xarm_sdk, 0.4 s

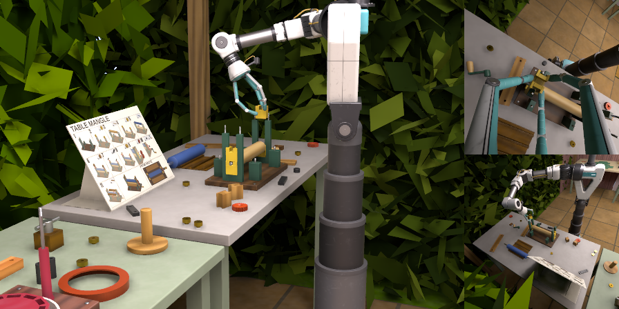R 316 -473 227, -52 12 -85, 22 98 0, 33, tips 0 -26 199, 19 10 199, -19 10 199. Base. Camera 6 1903 634, 17 -96 -24, -98 -17 -1
arm.set_servo_cartesian([316.4, -472.9, 226.6, 179.9, -32.0, 167.5])
arm.set_gripper_position(160)
arm.move_thumb(0.0, -25.8, 199.1)
arm.move_index(19.3, 10.1, 199.0)
arm.move_middle(-18.7, 9.8, 198.5)
base.move(0.0, 0.0, 0.0)

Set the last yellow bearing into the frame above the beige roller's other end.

arm.set_servo_cartesian([317.1, -471.1, 218.8, 179.9, -32.0, 167.6])
arm.set_gripper_position(86)
arm.move_thumb(0.0, -14.0, 196.1)
arm.move_index(13.8, 1.3, 196.5)
arm.move_middle(-13.8, 1.9, 196.0)
